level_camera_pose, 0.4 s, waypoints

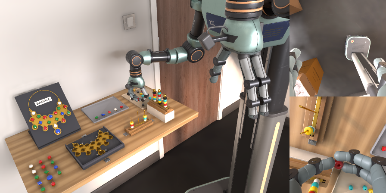R -83 638 1084, 0 100 0, -86 -1 52, 4, tips 0 -13 129, 12 3 130, -12 14 131. L 163 244 428, 0 100 0, -29 0 96, 126, tips 0 75 145, 12 -74 147, -12 -74 147. Base. Camera 739, -4 49 87, 100 8 0
R479659521500600500414499552004t500500500i500500500m500500500 L541561357500600500471500596126t500500500i500500500m500500500 B500500500

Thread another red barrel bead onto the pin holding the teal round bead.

R486661503500600500408500538000t500502499m500496498
